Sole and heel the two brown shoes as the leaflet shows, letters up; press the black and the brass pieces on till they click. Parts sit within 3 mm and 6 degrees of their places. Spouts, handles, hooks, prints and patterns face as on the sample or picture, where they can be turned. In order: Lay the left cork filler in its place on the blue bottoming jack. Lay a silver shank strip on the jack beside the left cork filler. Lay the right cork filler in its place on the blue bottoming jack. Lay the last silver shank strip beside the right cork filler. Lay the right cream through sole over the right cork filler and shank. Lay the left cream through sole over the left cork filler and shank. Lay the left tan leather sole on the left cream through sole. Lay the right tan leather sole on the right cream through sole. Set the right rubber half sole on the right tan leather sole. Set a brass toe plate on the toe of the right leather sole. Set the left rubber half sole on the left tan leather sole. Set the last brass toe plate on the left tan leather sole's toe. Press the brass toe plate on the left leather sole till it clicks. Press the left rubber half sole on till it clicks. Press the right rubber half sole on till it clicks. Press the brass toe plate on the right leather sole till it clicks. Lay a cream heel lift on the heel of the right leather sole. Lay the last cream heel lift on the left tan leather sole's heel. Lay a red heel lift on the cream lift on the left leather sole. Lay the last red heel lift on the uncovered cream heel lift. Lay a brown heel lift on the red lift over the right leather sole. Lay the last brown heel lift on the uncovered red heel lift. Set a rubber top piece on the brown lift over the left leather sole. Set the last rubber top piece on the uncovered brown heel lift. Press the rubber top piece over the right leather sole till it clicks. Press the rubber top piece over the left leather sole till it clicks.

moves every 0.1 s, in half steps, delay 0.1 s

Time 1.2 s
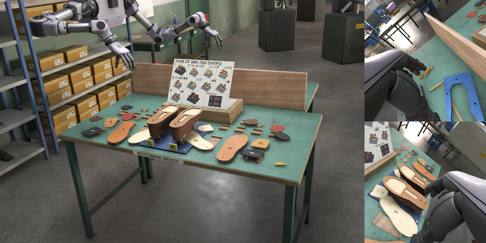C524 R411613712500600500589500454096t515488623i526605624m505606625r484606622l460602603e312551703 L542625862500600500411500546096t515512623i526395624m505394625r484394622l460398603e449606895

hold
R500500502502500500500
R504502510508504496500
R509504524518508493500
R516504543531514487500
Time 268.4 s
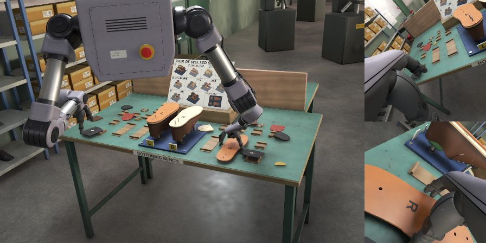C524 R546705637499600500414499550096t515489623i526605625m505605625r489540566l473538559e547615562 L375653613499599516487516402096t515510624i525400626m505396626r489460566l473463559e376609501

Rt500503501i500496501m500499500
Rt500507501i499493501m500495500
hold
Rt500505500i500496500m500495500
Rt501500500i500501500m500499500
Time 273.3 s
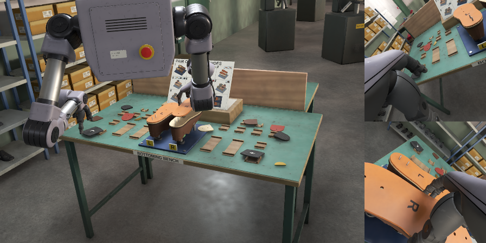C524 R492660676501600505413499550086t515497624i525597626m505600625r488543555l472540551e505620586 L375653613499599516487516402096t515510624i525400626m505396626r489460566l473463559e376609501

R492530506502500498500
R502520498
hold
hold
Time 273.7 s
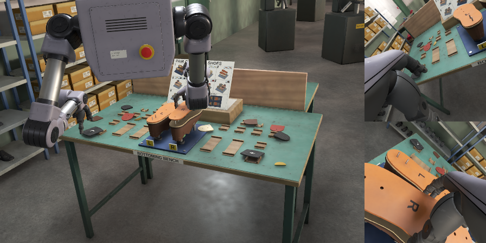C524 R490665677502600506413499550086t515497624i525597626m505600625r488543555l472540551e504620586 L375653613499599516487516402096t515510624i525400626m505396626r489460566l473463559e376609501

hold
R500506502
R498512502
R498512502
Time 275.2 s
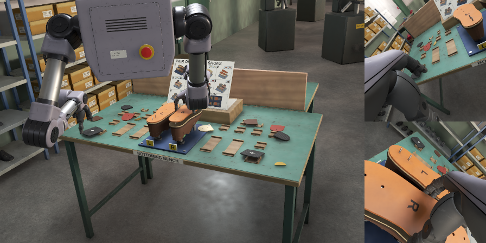C524 R490669678502600506413499550086t515497624i525597626m505600626r488543555l472540551e504620586 L375653613499599516487516402096t515510624i525400626m505396626r489460566l473463559e375609501

R500500502
hold
R498498502
R498498500
R498500498
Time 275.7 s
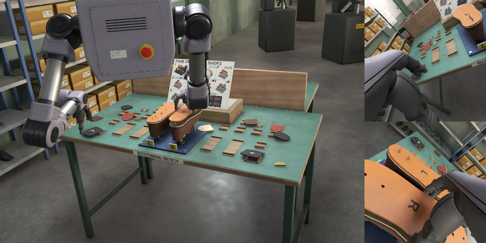C524 R490669678502600506413499550086t515497624i525597626m505600626r488543555l472540551e504619586 L375653613499599516487516402096t515510624i525400626m505396626r489460566l473463559e375609501

hold
hold
R502498500
hold
R502500500
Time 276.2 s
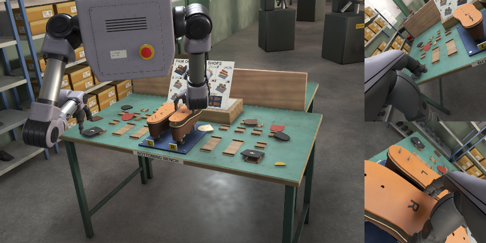C524 R490669678502600506413499549086t515497624i525597626m505600626r488543555l472540551e504620586 L375653613499599516487516402096t515510624i525400626m505396626r489460566l473463559e375609501

hold
R500500502
hold
hold
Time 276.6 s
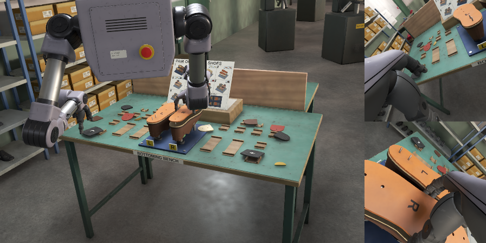C524 R490669678502600506413499550086t515497624i525597626m505600626r488543555l472540551e504620586 L375653613499599516487516402096t515510624i525400626m505396626r489460566l473463559e375609501

hold
R502498500
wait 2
R500500502
hold
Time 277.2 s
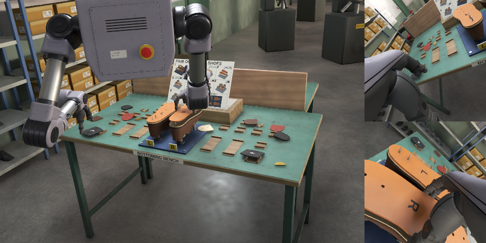C524 R490669678502600506413499550086t515497624i525597626m505600626r488543555l472540551e504620586 L375653613499599516487516402096t515510624i525400626m505396626r489460566l473463559e375609501

R498498504
R496498502
R496500498
R498500496t500517502i500492501m500491500
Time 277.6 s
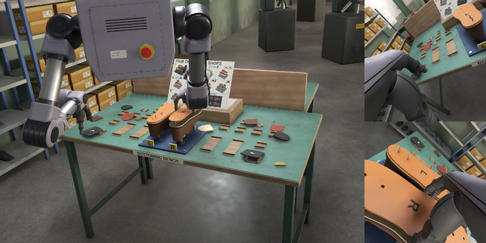C524 R490669678502600506413499549086t515497624i525597626m505600626r488543555l472540551e504619586 L375653613499599516487516402096t515510624i525400626m505396626r489460566l473463559e375609501

R500500496
hold
R502500498
R504498500
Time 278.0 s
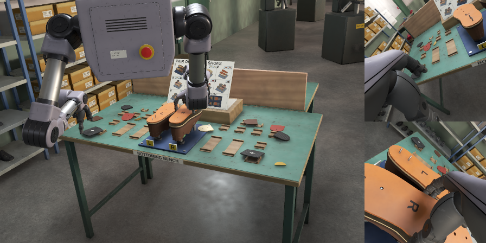C524 R489669678502600506413499549086t514497625i525596626m505600625r488543555l472540551e504620586 L375653613499599516487516402096t515510624i525400626m505396626r489460566l473463559e375609501

R504498500
R502500502
R500500502
hold
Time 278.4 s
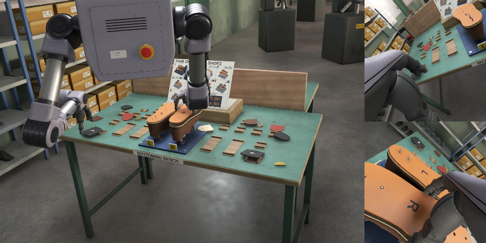C524 R490669677502600506413499550086t515497625i525597626m505600625r488543555l472540551e504620585 L375653613499599516487516402096t515510624i525400626m505396626r489460566l473463559e375609501

hold
R500498502
hold
R500500502
R500506502498500502500
R500510502
R502514500496500502500
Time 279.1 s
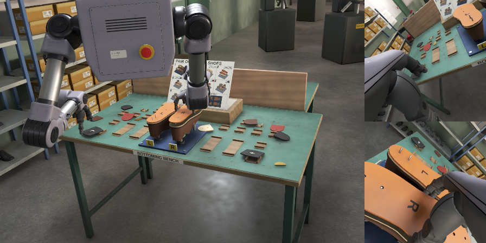C524 R490670678501600505413499550086t515497625i525597626m505600625r488543555l472540551e504619586 L375653613499599516487516402096t515510624i525400626m505396626r489460566l473463559e375609501

R502516500
R500514502498500502500
R500510500498500502500
R500506500
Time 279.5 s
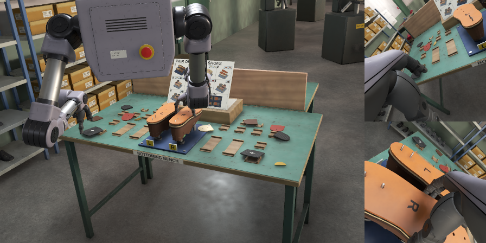C524 R490673678500600503413499550086t515497625i525597626m505600625r488543555l472540551e505619587 L375653613499599516487516402096t515510624i525400626m505396626r489460566l473463559e375609501

R500502500
hold
hold
Rt500508501i500496501m500495500
Rt500501500i500499500m500499500
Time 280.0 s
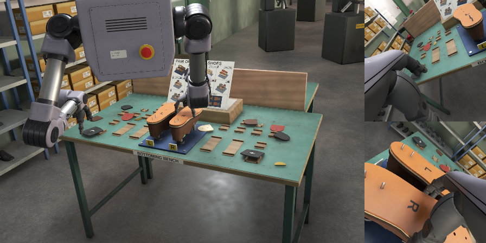C524 R490674678500600503413499550087t514496625i525597626m505601625r488543555l472540551e505619587 L375653613499599516487516402096t515510624i525400626m505396626r489460566l473463559e375609501

Rt500499500i500501500m500501500
hold
Rt500500501i500501500m500501500
Rt500499500i500501500m500501500
Rt500496499i500505500m500504500r500500501
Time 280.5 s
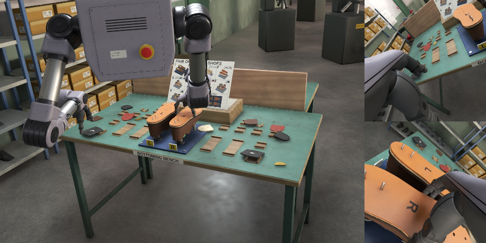C524 R490674678500600503413499550091t514494625i525598625m505602625r488543555l472540551e505619587 L375653613499599516487516402096t515510624i525400626m505396626r489460566l473463559e375609501

Rt500495499i501505500m500504500r500498505l500499504
Rt501496499i500504499r500497506
Rm500501500r500497507l500499504
Rr500499506l500499505
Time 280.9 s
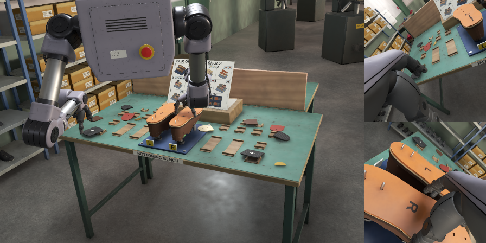C524 R490674678500600503413499550096t515490624i526604625m505606625r489540561l473539555e505619587 L375653613499599516487516402096t515510624i525400626m505396626r489460566l473463559e375609501

Rt500499500i500501500
Rl500499504
hold
Rr500500501
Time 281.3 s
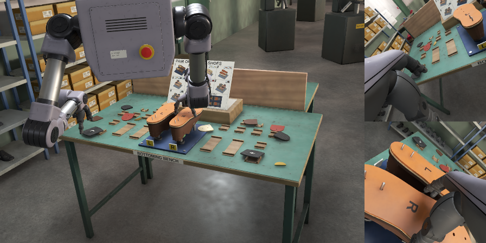C524 R490674678500600503413499550096t515489623i526605625m505606625r489540565l473538559e505619587 L375653613499599516487516402096t515510624i525400626m505396626r489460566l473463559e375609501

hold
R500494500
R502484502
R504470504
R506456510
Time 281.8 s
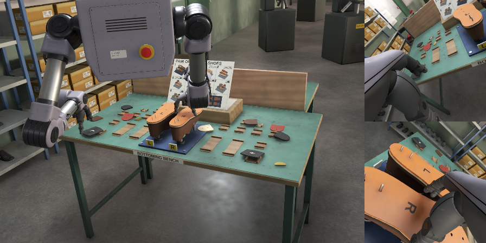C524 R490671678500600503413499550096t515489623i526605625m505606625r489540566l473537560e505619587 L375653613499599516487516402096t515510624i525400626m505396626r489460566l473463559e375609501

R507452512
R507458512
R506470508
hold
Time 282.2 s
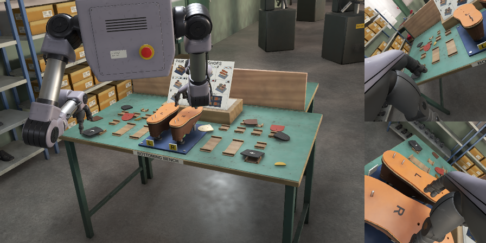C524 R491661680500600503413499550096t515489623i526605625m505606625r489540566l473537560e506618590 L375653613499599516487516402096t515510624i525400626m505396626r489460566l473463559e375609501

R500498502
hold
R500500500
Rm500498500
Rm500483499
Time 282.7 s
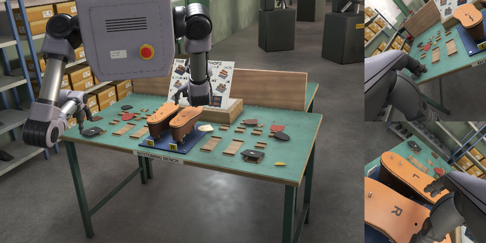C524 R491661681500600503413499550096t515489623i526605625m505606625r489540566l473537560e507618590 L375653613499599516487516402096t515510624i525400626m505396626r489460566l473463559e375609501

Rm500456486
Rt500499500m500444462
Rm500459455
Rm500481468
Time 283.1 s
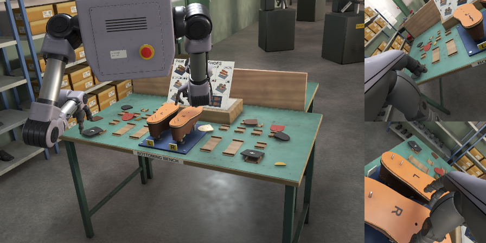C524 R492661680500600503413499550080t515488623i526605625m505562611r489540566l473537560e507618590 L375653613499599516487516402096t515510624i525400626m505396626r489460566l473463559e375609501

hold
Rm500498493
Rm500500495
R508502494t500508501i500497501
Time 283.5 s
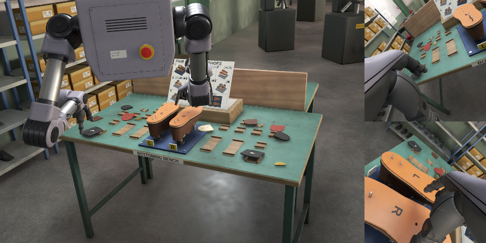C524 R492661680500600503413499550071t515488623i526605625m505543578r489540566l473537560e507618590 L375653613499599516487516402096t515510624i525400626m505396626r489460566l473463559e375609501

R523504485t500509501i499493501
R543508472500502500500t500509501i499490501
R560512459500504500500i500496500
R574518447498504500500i500497499
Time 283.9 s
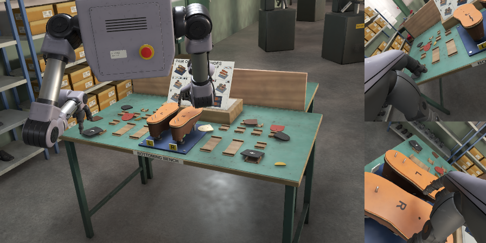C524 R496662677500600503413499550059t515496624i525597626m505544575r489540566l473537560e511619587 L375653613499599516487516402096t515510624i525400626m505396626r489460566l473463559e375609501

R585522442498504500500t500505501i500497501m500500499r500500499l500500499
R593528438500506502500t500501500i500499500r500501500l500500499
R595532436500506502500t500499500r500501500l500501500
R593536434498506500500r500500501l500500501
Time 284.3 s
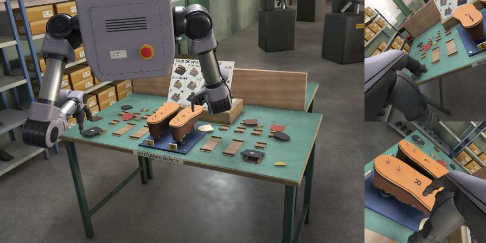C524 R514666665500600502415499553053t515501625i525594626m505544574r489540566l473538559e529620574 L375653613499599516487516402096t515510624i525400626m505396626r489460566l473463559e375609501

R591538438
R591542438500504502500t500496500i500504500m500500501
R591542438500506502500t500494500i501505500
R593542436500506500500
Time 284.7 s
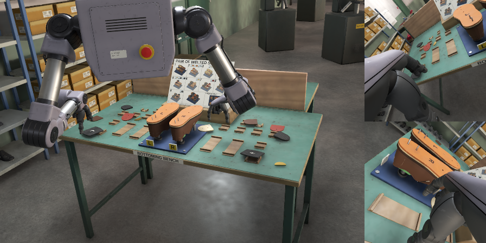C524 R536676650499600502418498557059t515496625i525597626m505544574r489540567l473538560e553612557 L375653613499599516487516402096t515510624i525400626m505396626r489460566l473463559e375609501

R591542438500504500500r500500499
R589542438500504500500
R591542438498506500500
R587538442
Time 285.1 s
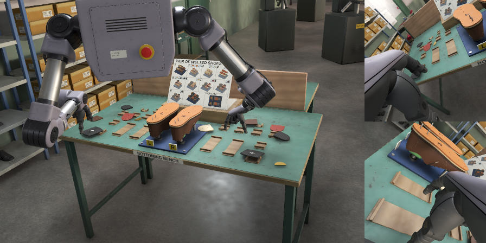C524 R554684638499600502419498559064t515492624i525600626m505544575r489540566l473538560e563605551 L375653613499599516487516402096t515510624i525400626m505396626r489460566l473463559e375609501

R576534447500504500500
R560528459500504500500
R546522466
R529514481500502500500
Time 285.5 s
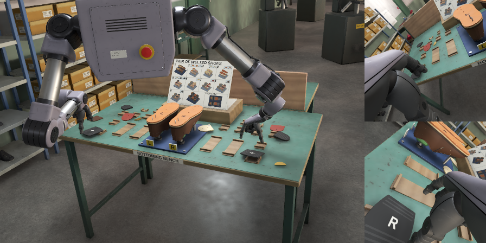C524 R570691626499600501422499562064t515492624i525600626m505544575r489540566l473538560e569599549 L375653613499599516487516402096t515510624i525400626m505396626r489460566l473463559e375609501

R512506493
hold
hold
hold
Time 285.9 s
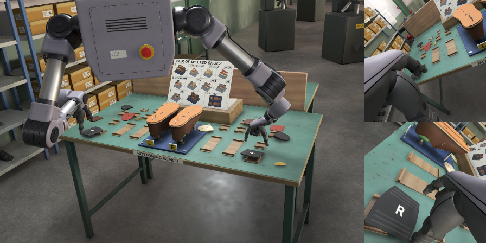C524 R574693624499600501422499563064t515492624i525600626m505544575r489540566l473538560e570598550 L375653613499599516487516402096t515510624i525400626m505396626r489460566l473463559e375609501

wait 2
R498500498
hold
R500500500
hold
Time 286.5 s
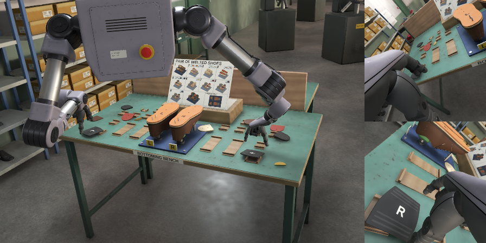C524 R574693623499600501422499563064t515492624i525600626m505544575r489540566l473538560e570598549 L375653613499599516487516402096t515510624i525400626m505396626r489460566l473463559e376609501

hold
R496510496
R492522494500498500500
R488534491
